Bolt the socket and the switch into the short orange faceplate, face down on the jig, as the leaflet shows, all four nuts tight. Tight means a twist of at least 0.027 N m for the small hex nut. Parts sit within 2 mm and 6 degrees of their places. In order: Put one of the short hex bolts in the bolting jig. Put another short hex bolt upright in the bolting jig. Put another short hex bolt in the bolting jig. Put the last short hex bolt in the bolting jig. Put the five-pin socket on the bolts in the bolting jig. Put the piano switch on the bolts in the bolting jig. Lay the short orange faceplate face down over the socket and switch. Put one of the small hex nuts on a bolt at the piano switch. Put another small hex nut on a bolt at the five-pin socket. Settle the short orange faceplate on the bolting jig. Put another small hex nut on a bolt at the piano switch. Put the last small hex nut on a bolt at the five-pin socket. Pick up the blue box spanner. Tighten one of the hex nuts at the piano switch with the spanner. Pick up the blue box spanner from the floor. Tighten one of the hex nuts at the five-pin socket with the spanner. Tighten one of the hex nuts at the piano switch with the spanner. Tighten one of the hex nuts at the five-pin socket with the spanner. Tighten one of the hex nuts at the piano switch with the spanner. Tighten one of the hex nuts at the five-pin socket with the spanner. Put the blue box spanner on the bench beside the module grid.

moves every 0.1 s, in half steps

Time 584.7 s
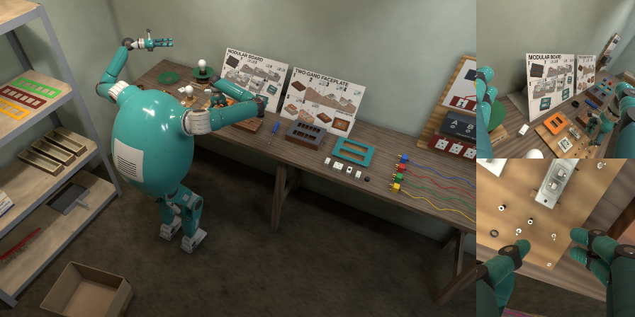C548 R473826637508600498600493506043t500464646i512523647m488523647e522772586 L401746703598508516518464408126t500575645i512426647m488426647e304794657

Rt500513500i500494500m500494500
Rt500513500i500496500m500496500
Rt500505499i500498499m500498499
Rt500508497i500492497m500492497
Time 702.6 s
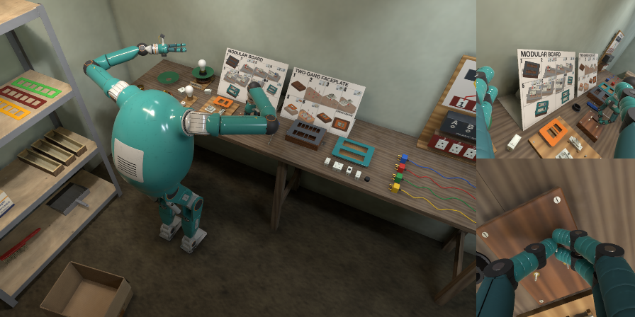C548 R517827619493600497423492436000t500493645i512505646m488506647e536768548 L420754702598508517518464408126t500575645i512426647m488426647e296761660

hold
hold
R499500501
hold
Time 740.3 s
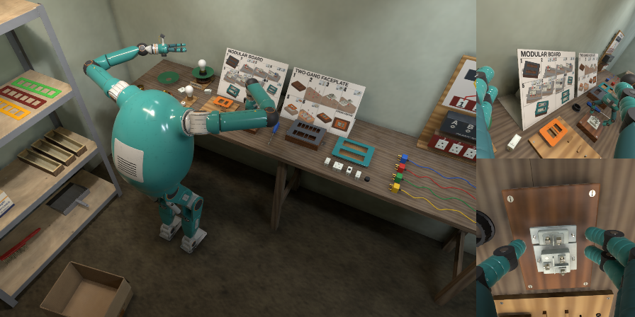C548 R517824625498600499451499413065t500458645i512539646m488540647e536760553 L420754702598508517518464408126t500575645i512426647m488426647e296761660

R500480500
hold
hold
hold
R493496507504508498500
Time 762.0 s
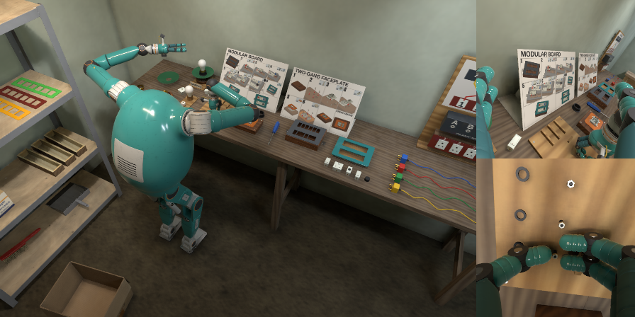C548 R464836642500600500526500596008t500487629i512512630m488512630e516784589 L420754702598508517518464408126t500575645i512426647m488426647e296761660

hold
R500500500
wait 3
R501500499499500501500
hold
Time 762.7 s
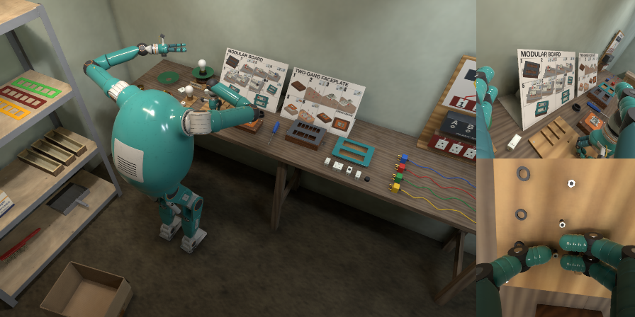C548 R464835642500600500526500596008t500487629i512512630m488512630e516784589 L420754702598508517518464408126t500575645i512426647m488426647e296761660

R500500500
hold
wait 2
R500500500500500497500
hold
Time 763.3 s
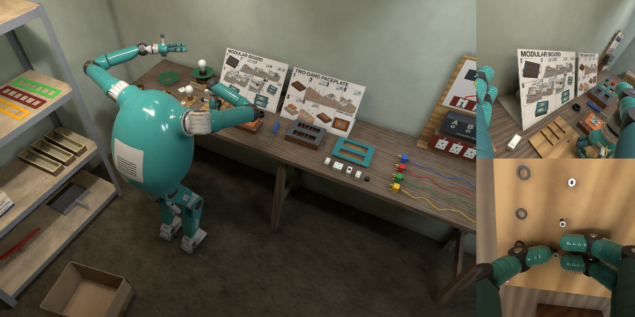C548 R464835642500600499526501596008t500487629i512512630m488512630e516783589 L420754702598508517518464408126t500575645i512426647m488426647e296761660

hold
R500500500
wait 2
Rt500504500i500495500m500495500
hold
Rt500504500
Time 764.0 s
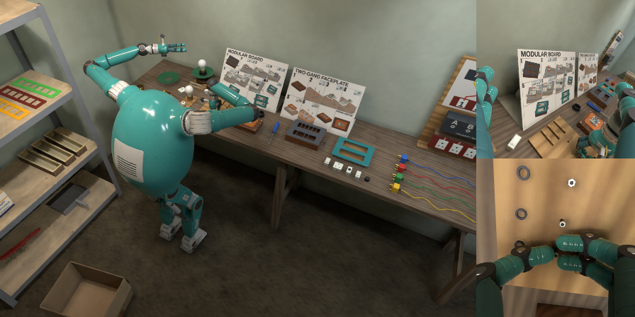C548 R464835642500600499526501596000t500490629i512508630m488508630e516783589 L420754702598508517518464408126t500575645i512426647m488426647e296761660

Rt500504500i500495500m500495500
Rt500499500i500500501m500499500
Rt500500499i500501500m500499499
hold
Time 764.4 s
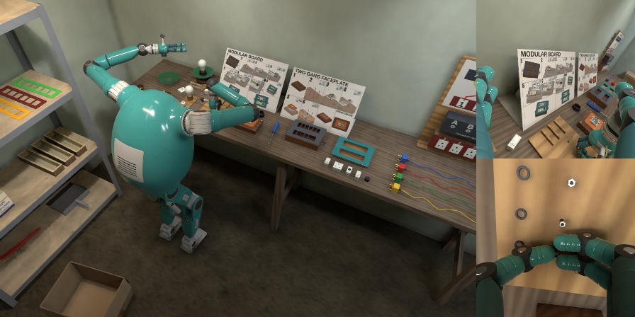C548 R464835642500600499526501596000t500491629i512507631m488507631e516783589 L420754702598508517518464408126t500575645i512426647m488426647e296761660

Rt500502499i500499499m500498499
R500498500
R500494500
R500490500
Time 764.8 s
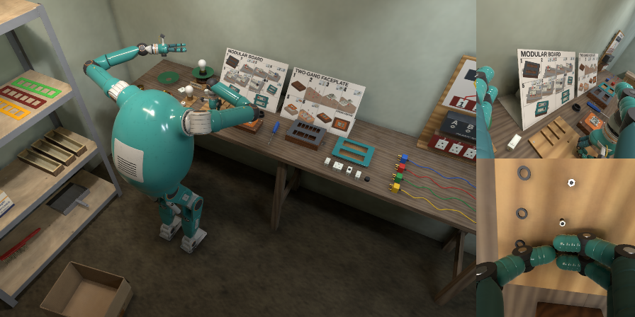C548 R464835642500600499526501596000t500491629i512506630m488508631e516783589 L420754702598508517518464408126t500575645i512426647m488426647e296761660

R500488500m500497499
R500484500
R500480500
R500482500
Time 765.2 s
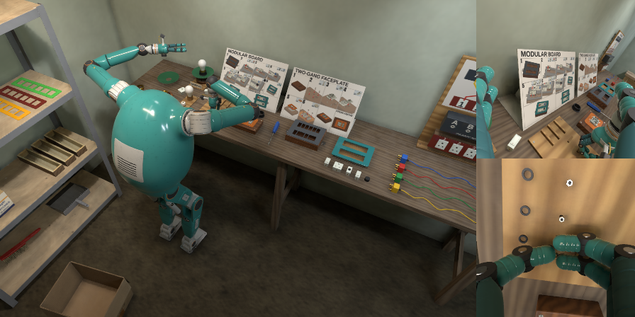C548 R464831642500600499526500596000t500491629i512506630m488508632e516782590 L420754702598508517518464408126t500575645i512426647m488426647e296761660

hold
hold
hold
R500488500
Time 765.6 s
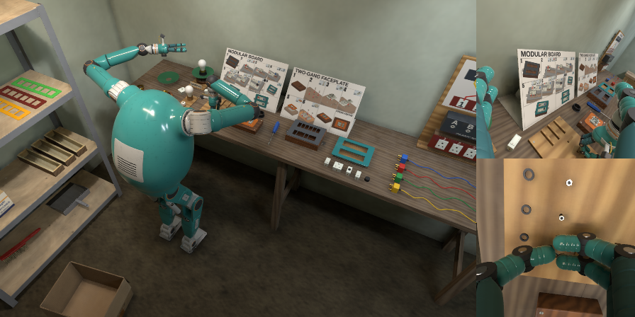C548 R464830642500600499526501596000t500491629i512506630m488508632e516781590 L420754702598508517518464408126t500575645i512426647m488426647e296761660

R504472498500502500500
R524458495501514501500e520468488
R549454489500528503500e536450471
R576466484499542504500e544456451
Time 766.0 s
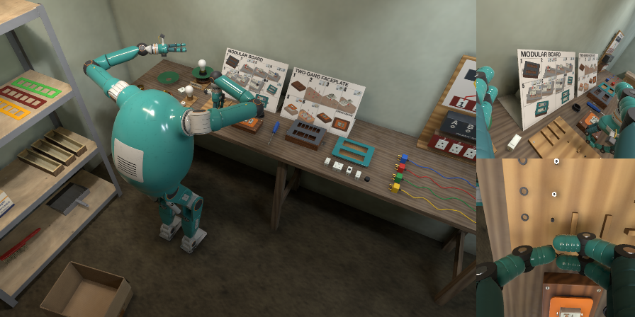C548 R471821640499600500540500592000t500491629i512506630m488508632e520774587 L420753702598508517518464408126t500575645i512426647m488426647e296761660

R593486481499552504500
R600498479497558503500
R600500479497558503500
R598500478499558504500
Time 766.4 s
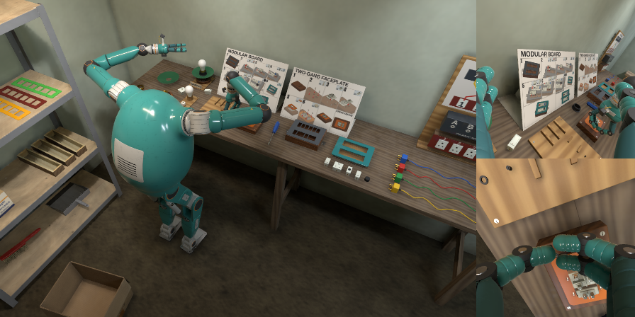C548 R493820636496600499575503566000t500491629i512506630m488508632e529771573 L420754702598508517518464408126t500575645i512426647m488426647e296762660

R600500476497558503500
R601502478497558503500
R599504481497558503500
R591510479496552502500
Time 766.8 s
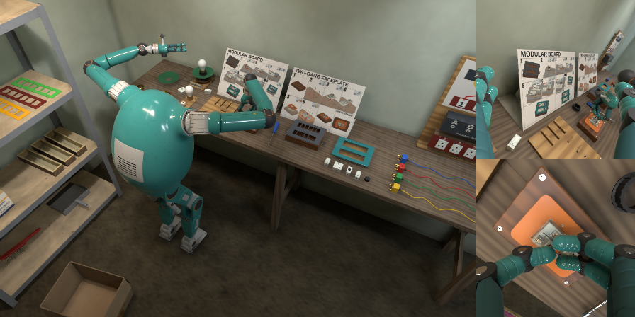C548 R515821631493600499596507528000t500491629i512506630m488508632e534769560 L420754702598508517518464408126t500575645i512426647m488426647e296761660

R579518481496544502500
R548524487499528501500
R517524497500512500500
R503516500
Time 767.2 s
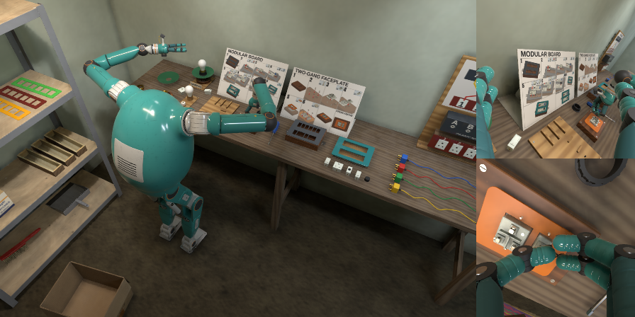C548 R523826629492600499599508510000t500491629i512506630m488508632e534770555 L420754702598508517518464408126t500575645i512426647m488426647e296761660

hold
hold
R500500500
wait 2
R492506517
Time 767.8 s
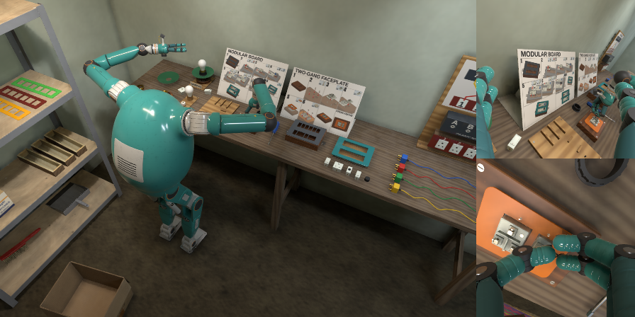C548 R523826630492600499599508511000t500491629i512506630m488508632e534770555 L420754702598508517518464408126t500575645i512426647m488426647e296761660

R485512530e492506531
R486514523e495504523
R494510506
R497508497
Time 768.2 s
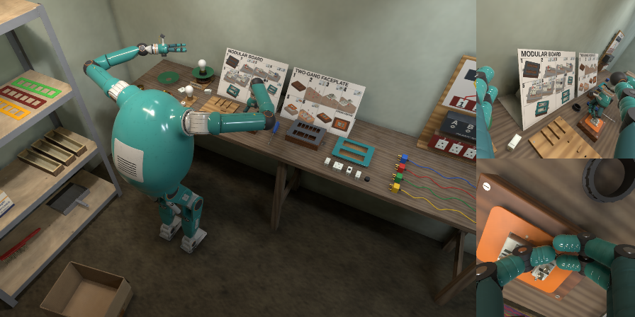C548 R521829633492600499599508511000t500491629i512506630m488508632e533772560 L420754702598508517518464408126t500575645i512426647m488426647e296761660

R498504496
hold
hold
hold
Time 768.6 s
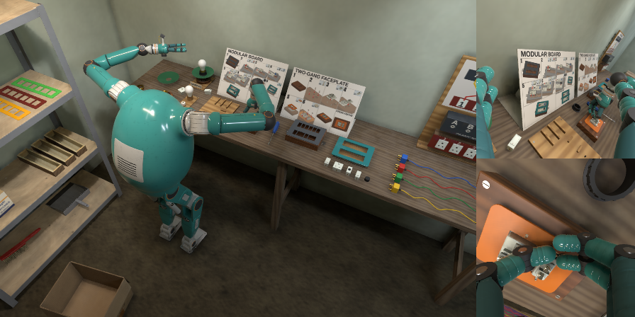C548 R521829633492600499599508511000t500491629i512506630m488508632e533772559 L420754702598508517518464408126t500575645i512426647m488426647e296761660

hold
R500502497
R498502496
hold
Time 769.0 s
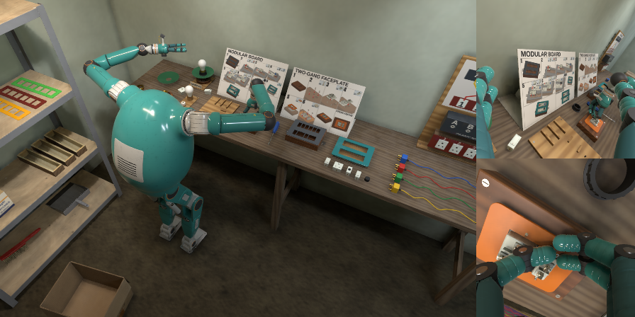C548 R521829632492600499599508511000t500492629i512506630m488508632e533772559 L420754702598508517518464408126t500575645i512426647m488426647e296761660

R499502499
hold
hold
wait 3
R499504499
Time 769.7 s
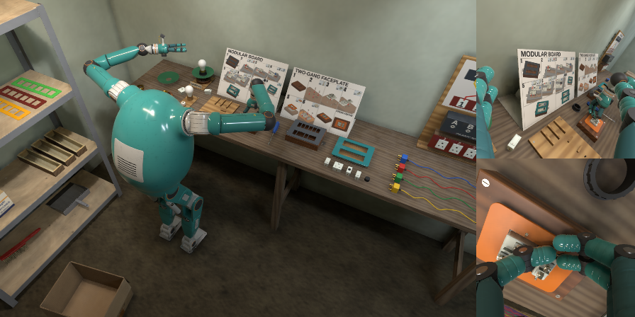C548 R521829632492600499599508511000t500492629i512506630m488508632e533772559 L420754702598508517518464408126t500575645i512426647m488426647e296761660

R499504499501500499500
hold
hold
hold
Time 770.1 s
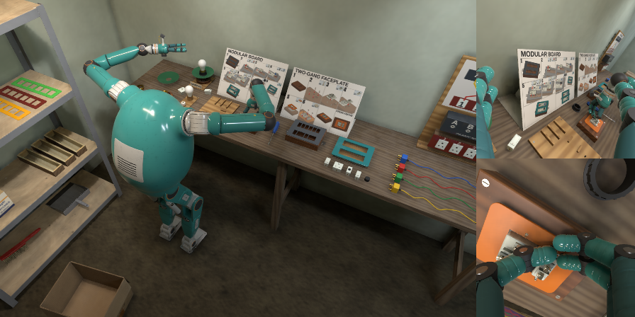C548 R521830632493600500599507511000t500492628i512506630m488508632e534772558 L420754702598508517518464408126t500575645i512426647m488426647e296761660

R500502500499500501500
hold
hold
hold
hold
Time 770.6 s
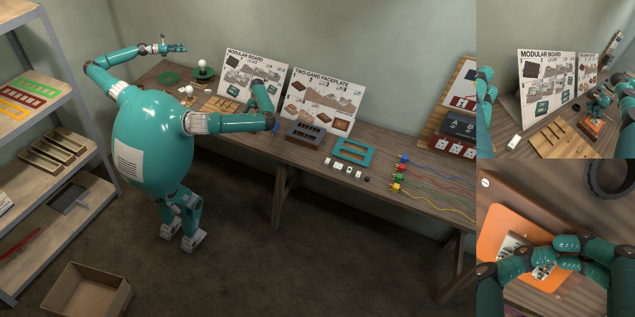C548 R521830632492600499599508511000t500492628i512506630m488508632e533772559 L420754702598508517518464408126t500575645i512426647m488426647e296761660

R499504501
hold
hold
hold
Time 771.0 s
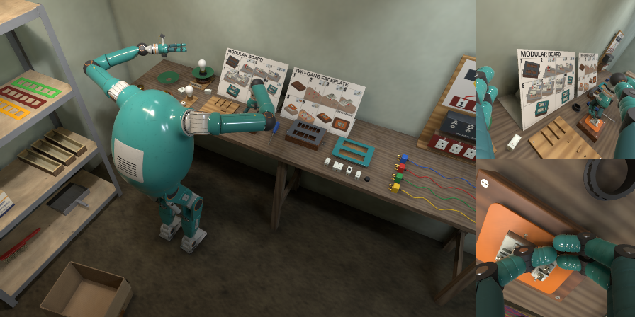C548 R521830633492600499599508511000t500492628i512506630m488508632e533772559 L420754702598508517518464408126t500575645i512426647m488426647e296761660

hold
hold
hold
hold
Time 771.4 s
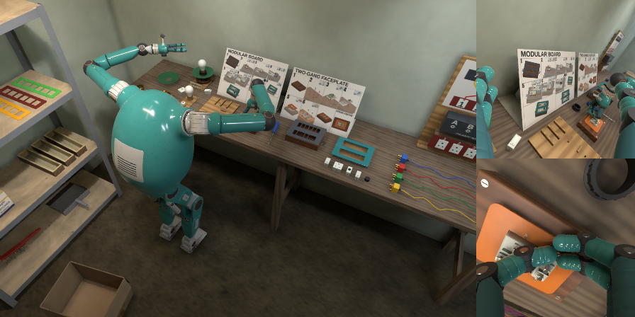C548 R521830633492600499599508511000t500493628i512506630m488508632e533772559 L420754702598508517518464408126t500575645i512426647m488426647e296761660

R497504500
hold
hold
hold
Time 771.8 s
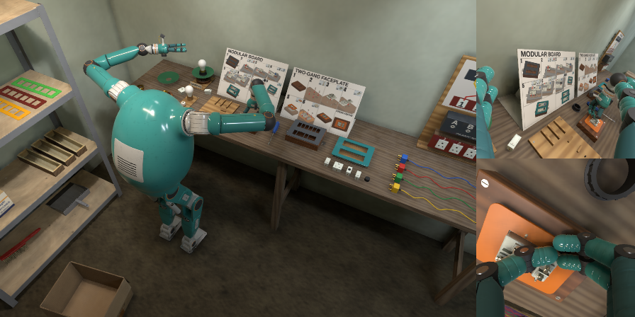C548 R521830633492600499599508511000t500493628i512506630m488508632e533772559 L420754702598508517518464408126t500575645i512426647m488426647e296761660

hold
hold
hold
hold
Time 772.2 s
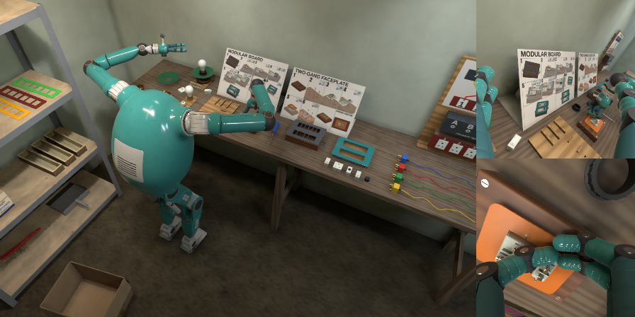C548 R521830633492600499599508511000t500493627i512506630m488508632e533772559 L420754702598508517518464408126t500575645i512426647m488426647e296761660

R500502500500500506500
R500500500499500513500
hold
hold
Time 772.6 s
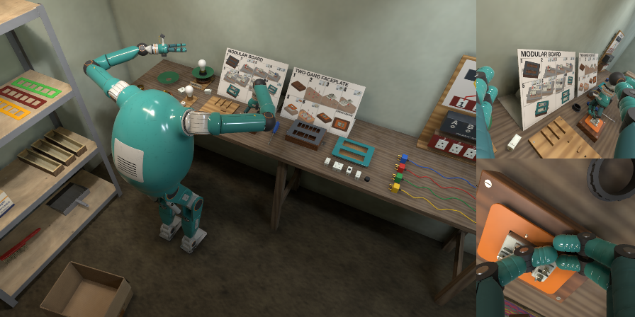C548 R521830633486599499598514511000t500493628i512506630m488507631e533773559 L420754702598508517518464408126t500575645i512426647m488426647e296761660

hold
R500500500
hold
hold
